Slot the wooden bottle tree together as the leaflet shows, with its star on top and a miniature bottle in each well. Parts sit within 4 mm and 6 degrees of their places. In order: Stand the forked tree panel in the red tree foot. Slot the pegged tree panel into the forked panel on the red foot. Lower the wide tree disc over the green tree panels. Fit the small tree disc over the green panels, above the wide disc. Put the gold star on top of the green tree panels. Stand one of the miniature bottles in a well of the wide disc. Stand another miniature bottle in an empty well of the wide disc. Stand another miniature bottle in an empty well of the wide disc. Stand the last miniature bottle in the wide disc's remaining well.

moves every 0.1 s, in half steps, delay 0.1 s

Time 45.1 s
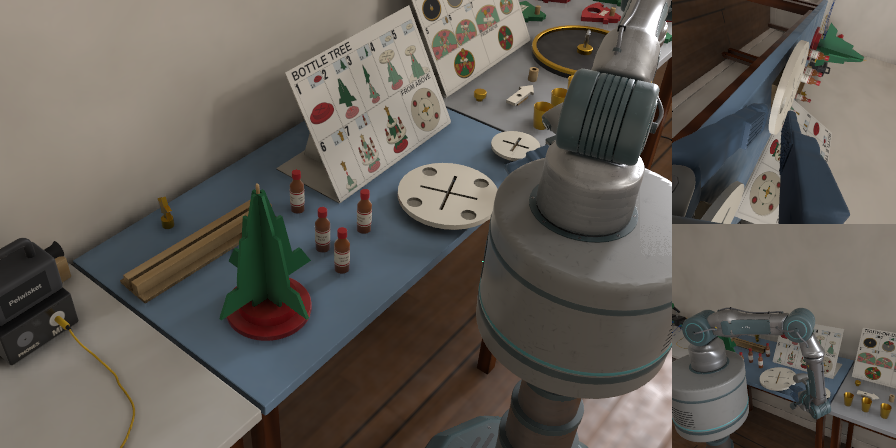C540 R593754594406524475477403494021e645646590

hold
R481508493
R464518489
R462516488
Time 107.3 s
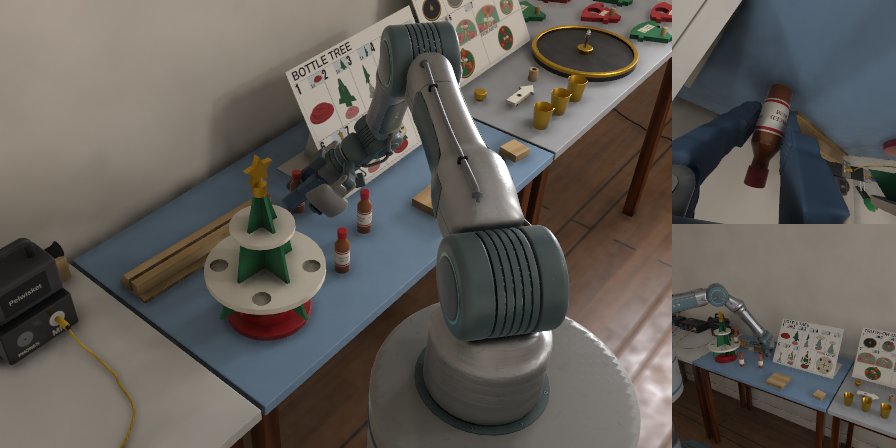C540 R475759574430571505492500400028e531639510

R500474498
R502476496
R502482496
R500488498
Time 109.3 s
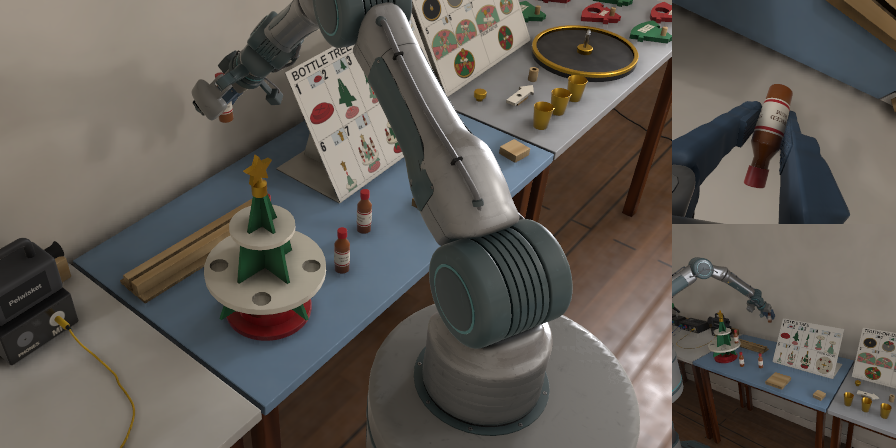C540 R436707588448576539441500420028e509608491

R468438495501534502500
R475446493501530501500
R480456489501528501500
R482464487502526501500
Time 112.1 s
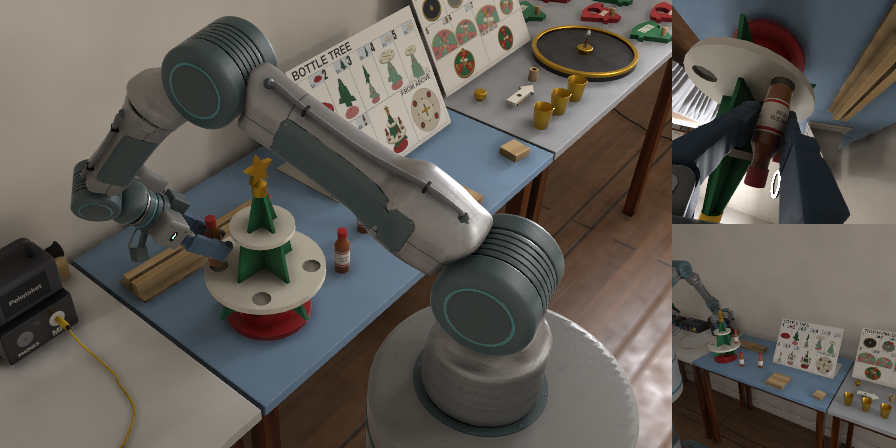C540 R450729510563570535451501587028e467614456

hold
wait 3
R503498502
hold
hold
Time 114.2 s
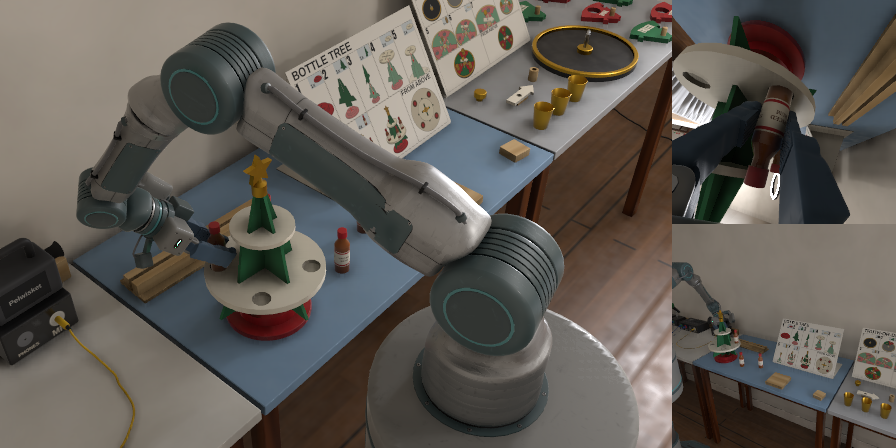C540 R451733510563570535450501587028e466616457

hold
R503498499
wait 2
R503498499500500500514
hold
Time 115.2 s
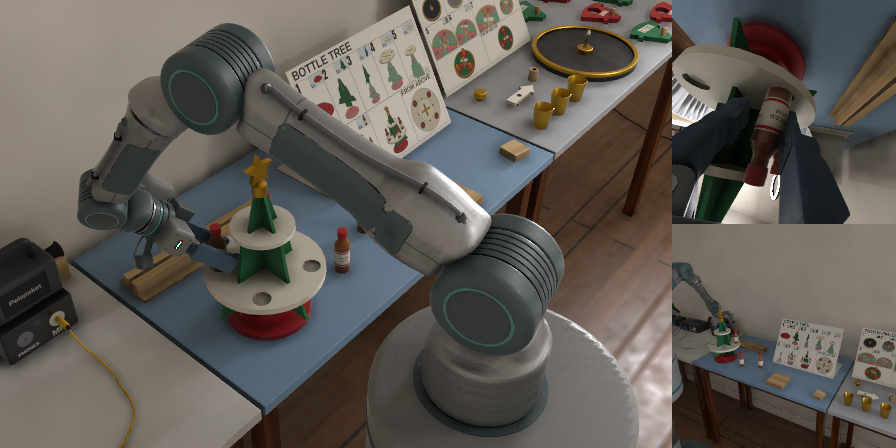C540 R451734510563570535451501587042e466617457

R499494502
hold
hold
hold
R483478490500500500510
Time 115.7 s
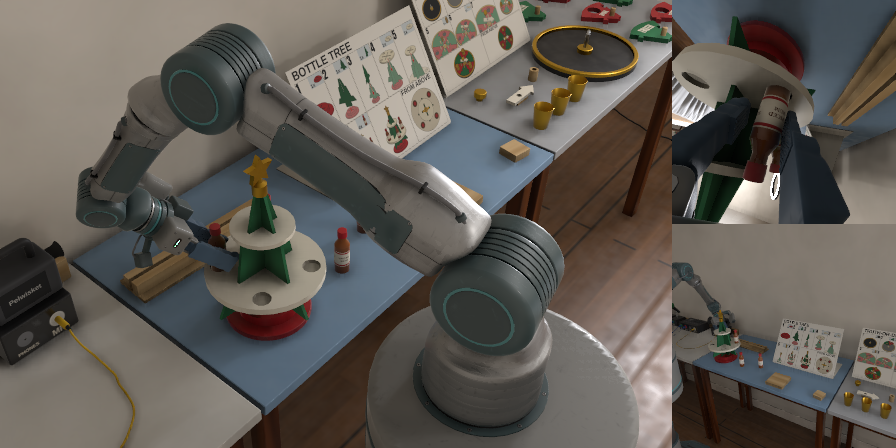C540 R450733511563570535451501587042e466617457

R463458481
R448442474
R451438476497502501500
R477432503485512498500
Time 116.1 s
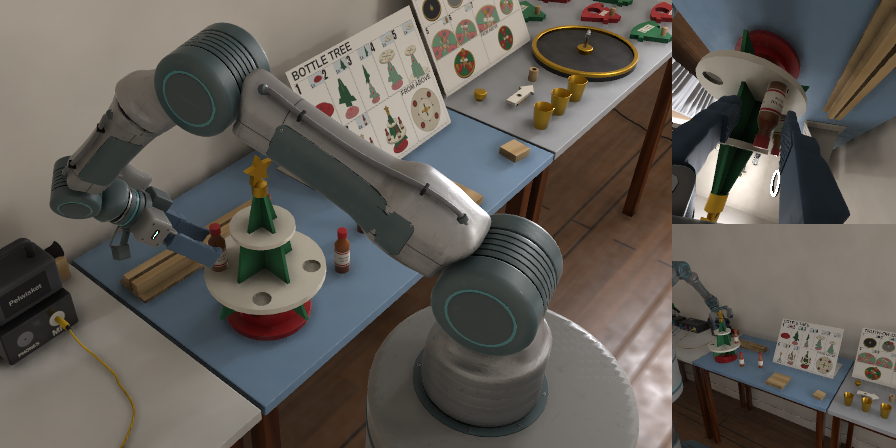C540 R442724507563570535451501587052e465615454

R510432534473524496500
R544446556461532495500
R565462559453532500500
R574474556449532507500
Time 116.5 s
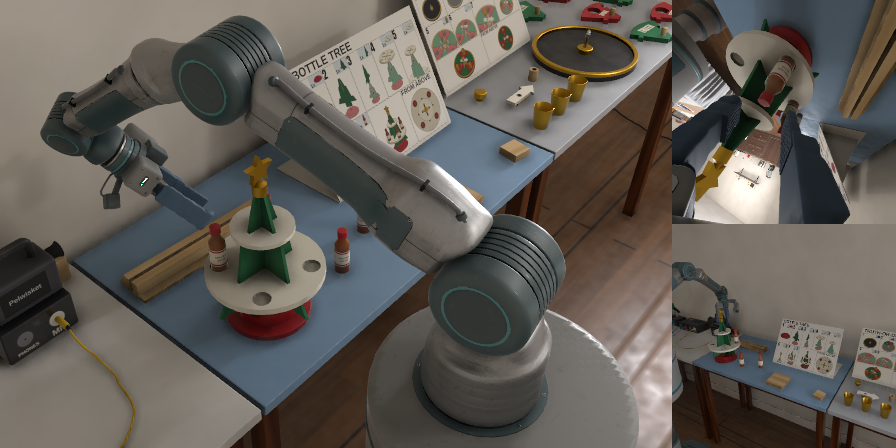C540 R445711514568573507467523592052e469616461

R577478551450530514500
R577484543451528520500
R576486537454528524500
R575492530458528530500
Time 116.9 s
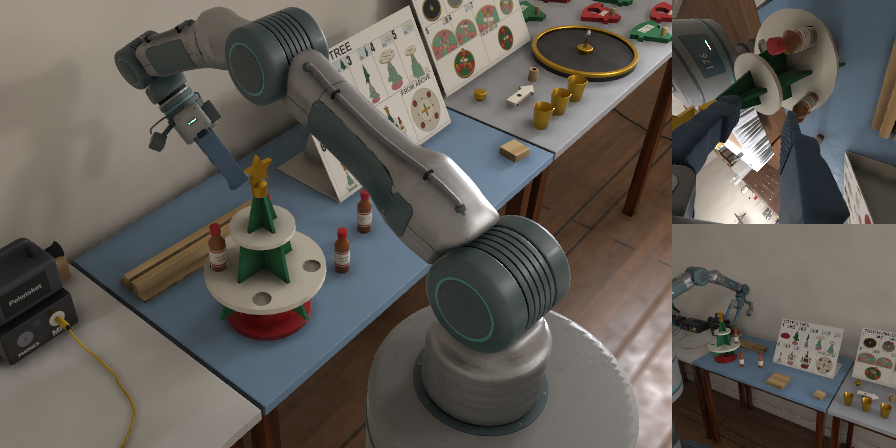C540 R462707526553574459483557581052e486623485

R575498525463528533500
R574504521467530538500
R573512522472530541500
R574518524480532544500
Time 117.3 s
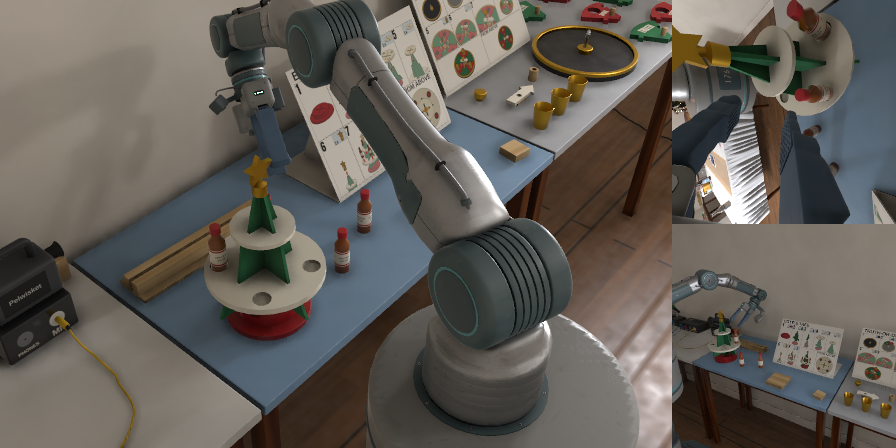C540 R476708531525571434482570569052e500624495

R572524525487534546500
R572528528495534548500
R572534533503532547500
R571536536512534545500
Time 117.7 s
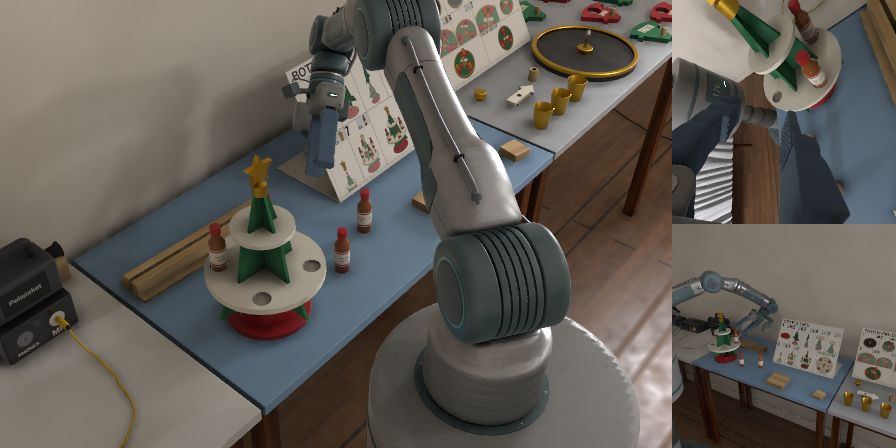C540 R492714538483567428474568569052e522624504

R571540540518534545500
R569540542523534542500
R567544546529534538500
R568546549534536535500
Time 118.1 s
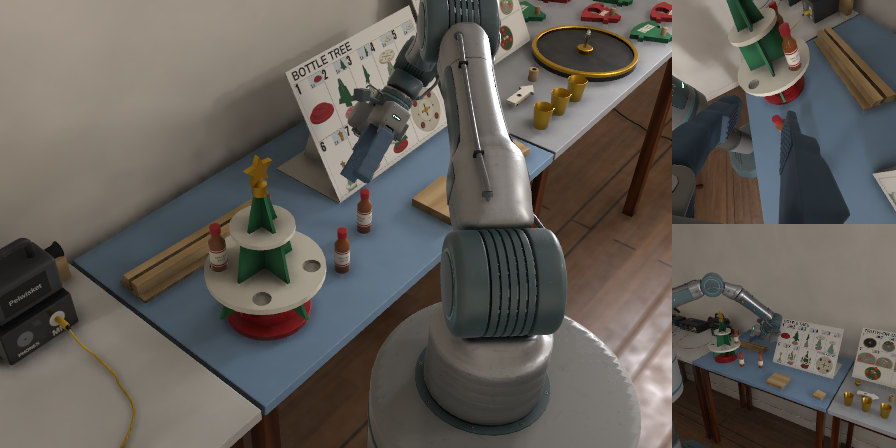C540 R509725549441563450475545586052e548624507

R567546549536536529500
R567548550538536524500
R563552550539534518500
R552554544536532510500
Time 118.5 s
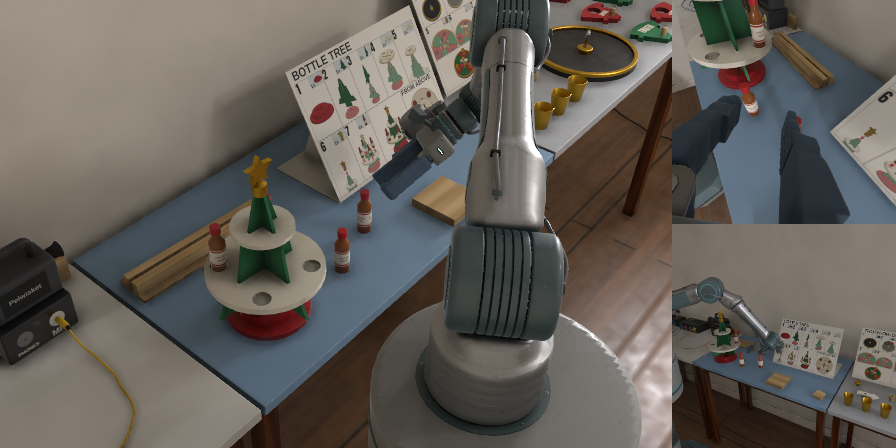C540 R524736561420558486494516599052e565628507

R533554534529526504500
R508542521520518500500
R491528509510508499500
R486514503504504500500
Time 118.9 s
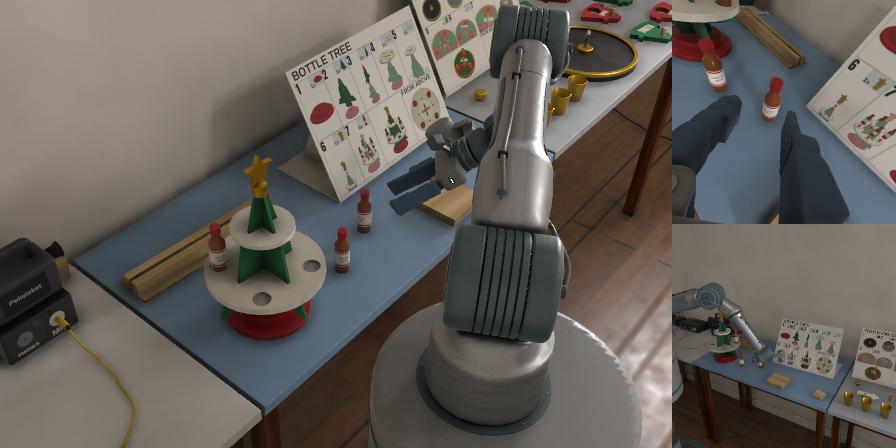C540 R527746567418557506507500600052e569632507

R492506500
R498500498
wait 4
R498496496
R498496494
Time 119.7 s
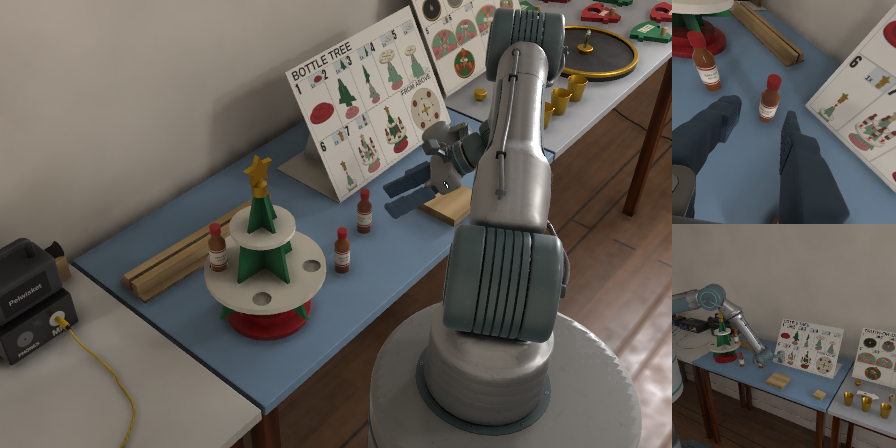C540 R526748567418557507508500600052e568633508

hold
hold
hold
R488508499
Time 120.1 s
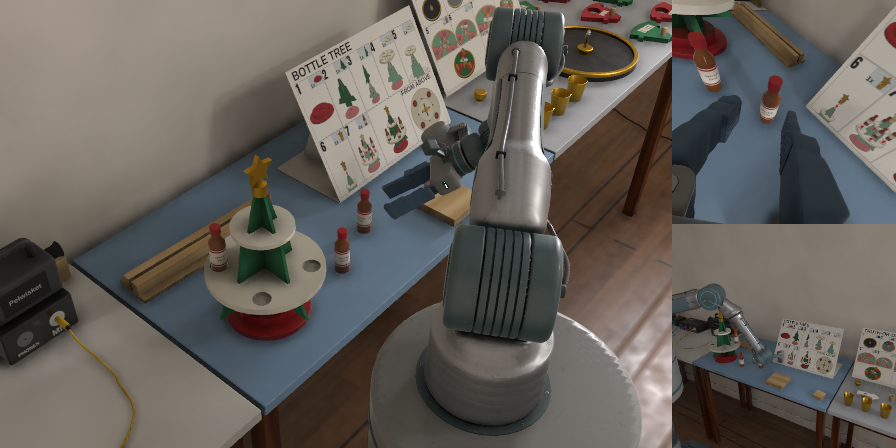C540 R525747567418557507508500600052e568633508

R474518498
R460526499
R454528499500500500500
R454530497
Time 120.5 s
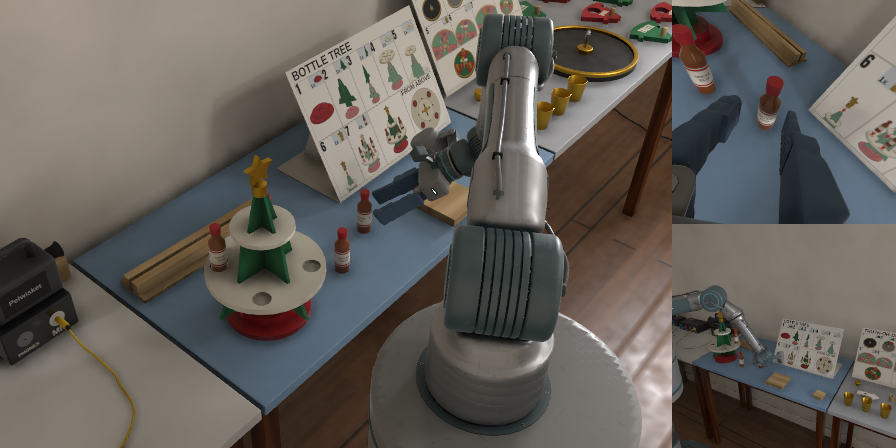C540 R519752567418557506508500600052e565636509

R458528497500500500500
R468520494
R477512492
R489504493
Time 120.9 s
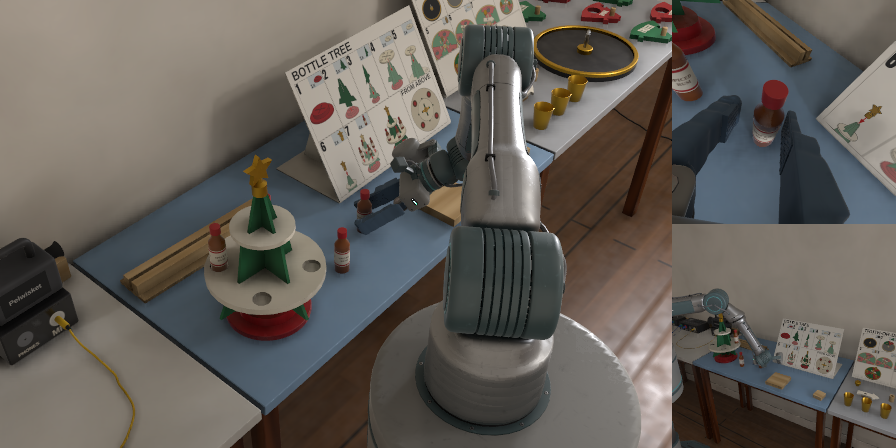C540 R510758566418557506508501600052e559641511

hold
hold
R502496498500500500472
hold
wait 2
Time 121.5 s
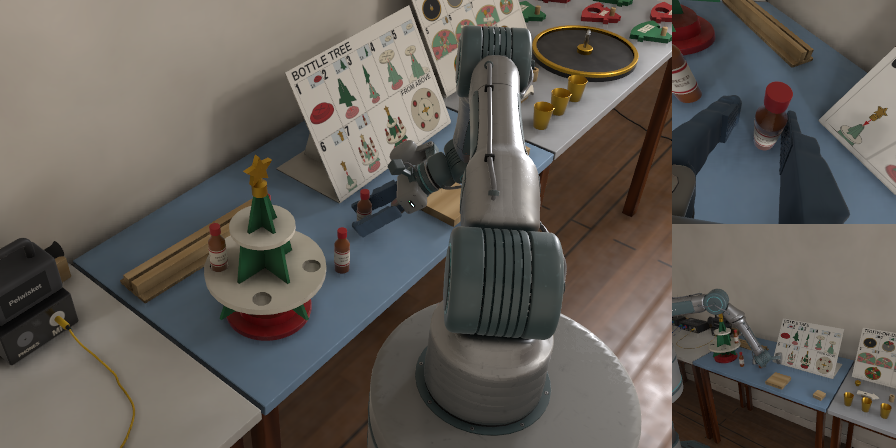C540 R510759566418557506508501600049e559641511

hold
hold
R500496496500500500495
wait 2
R500492498
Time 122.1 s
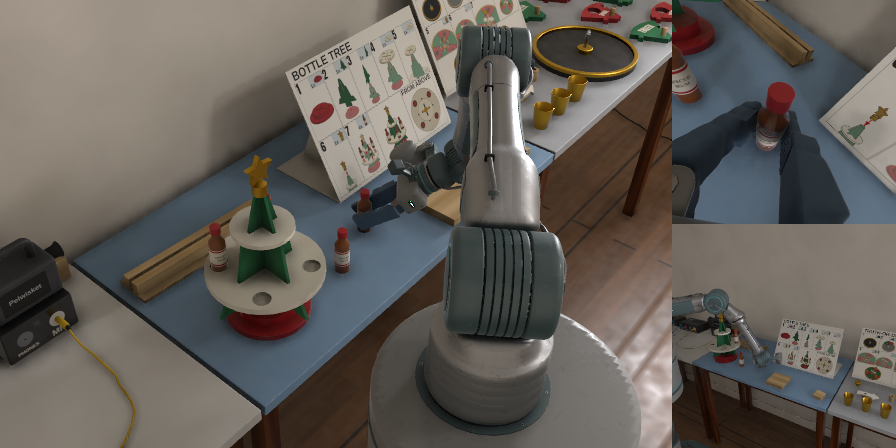C540 R510759566418557506508501600028e558641511

R500486498
R500478498
R500474498
R500476496
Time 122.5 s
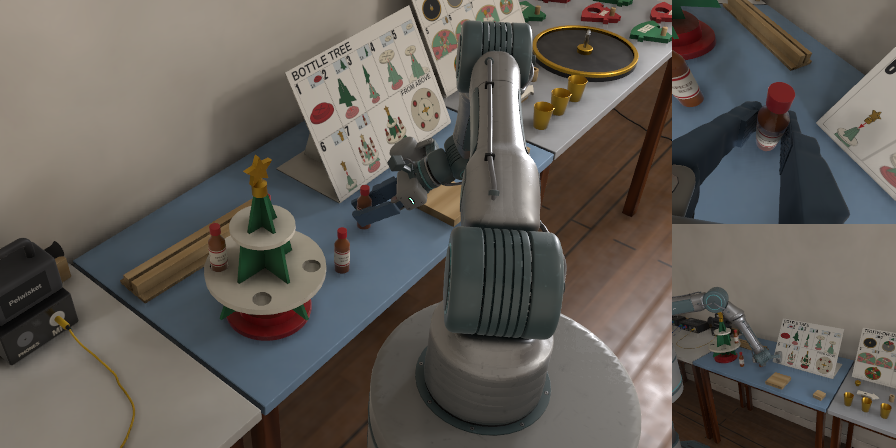C540 R510755566418557506508501600028e558638510

R502480496
R502486498
R500490498
hold
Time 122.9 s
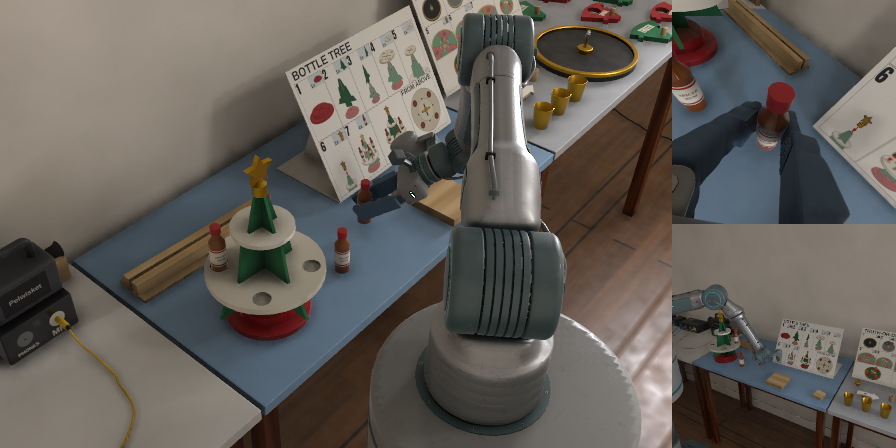C540 R510753566418557506508501600028e558636510

hold
R502496498
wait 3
R500472496
R497446492
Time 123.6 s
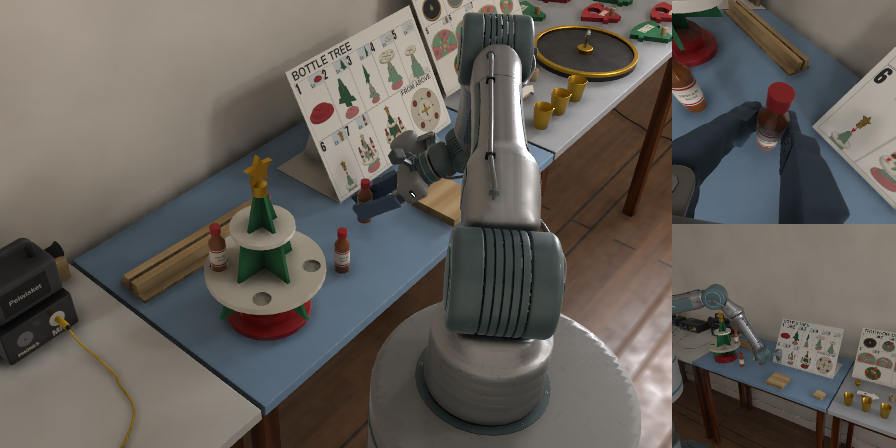C540 R510751566418557506508501600028e558634509

R490426473
R482422449498498502500
R473426426
R465434408498496502500
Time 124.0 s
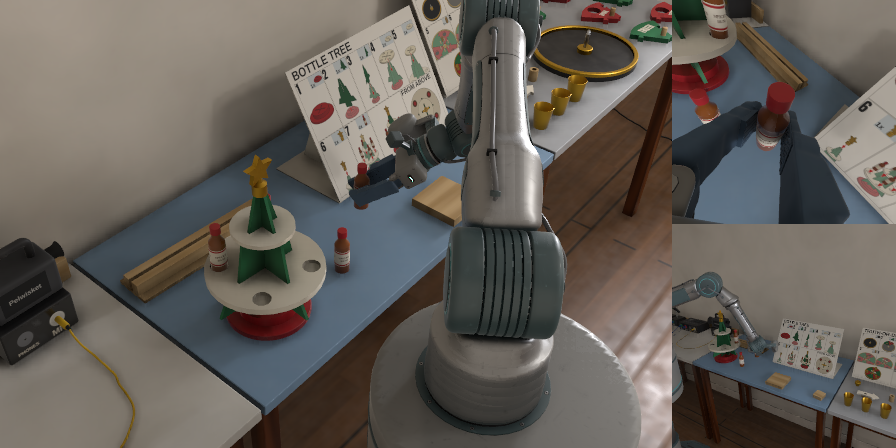C540 R507737559418557506508501600028e557621506

R464438398
R467444396
R466464390500494502500
R464484384
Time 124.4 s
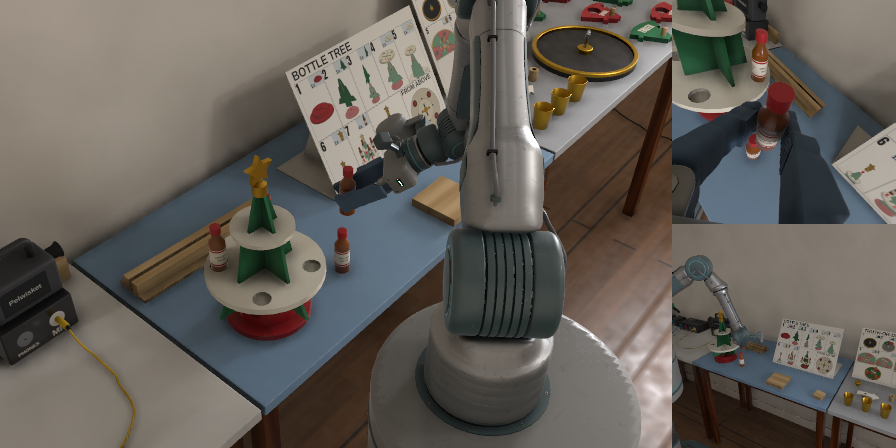C540 R500725537418557505506501600028e553602497

R460490388498494500500
R460490398496492500500
R457500420
R458512443498494500500
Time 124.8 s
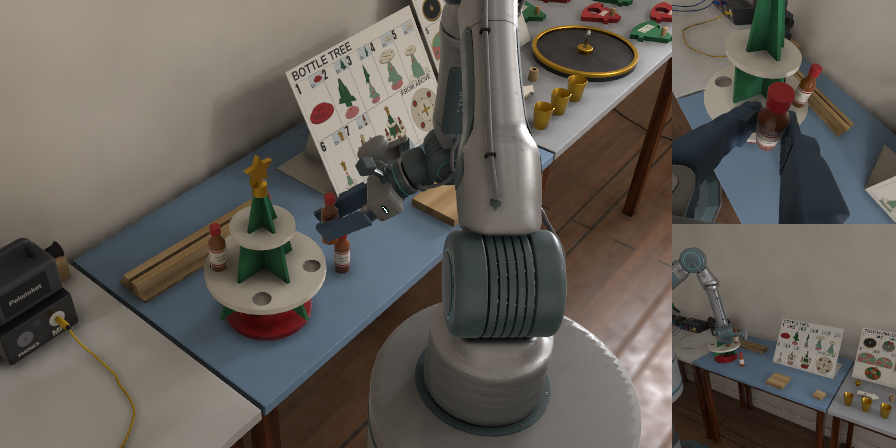C540 R491723514418557501502502600028e547595491

R467520467
R478518485
R488512492
R494506494
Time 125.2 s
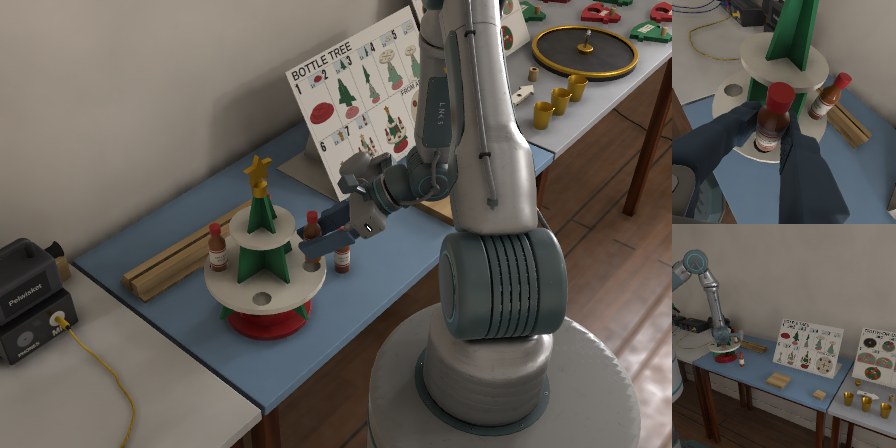C540 R485728509418557498500503600028e541597493

hold
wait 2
R500500496
R500506496
R500508496
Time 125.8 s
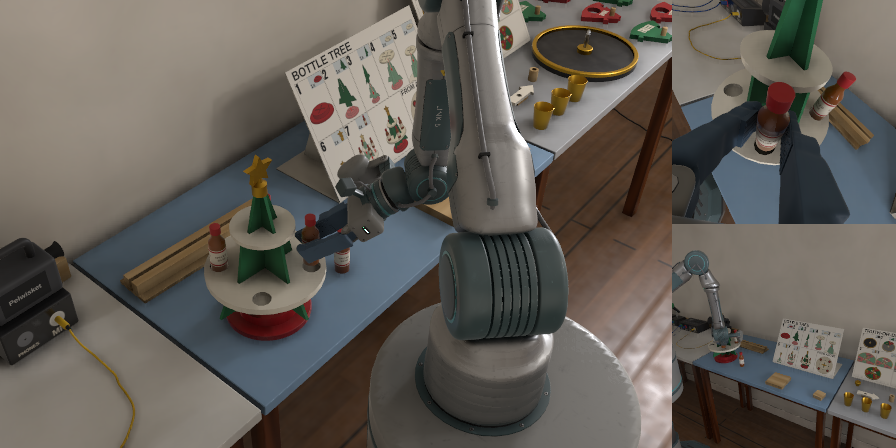C540 R484729508418557499500503600028e540598494

R502508498
R502508498
R500506498
R500506498
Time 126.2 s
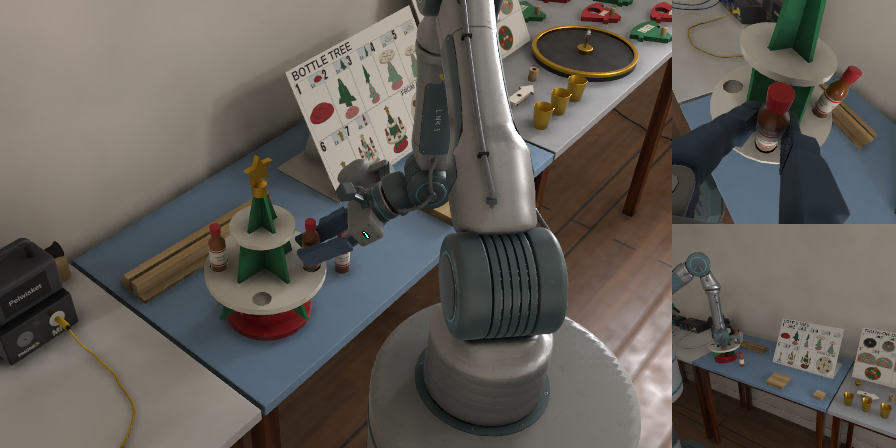C540 R484731508418557498500503600028e540600495

R502506498
R502506498
R500504496
R500500496
